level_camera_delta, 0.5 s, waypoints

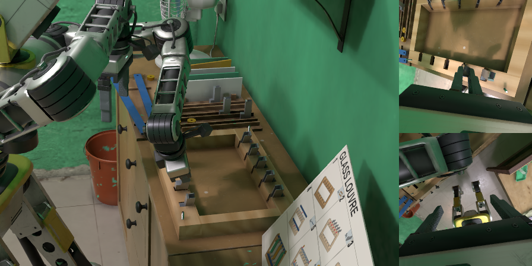R -147 615 1183, 0 100 0, -18 0 -98, 110. L 5 837 1256, 24 85 46, 21 42 -88, 13. Base. Camera 941, 2 50 87, 100 -5 0

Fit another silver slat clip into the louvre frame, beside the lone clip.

L499508504501500500487 B500500500
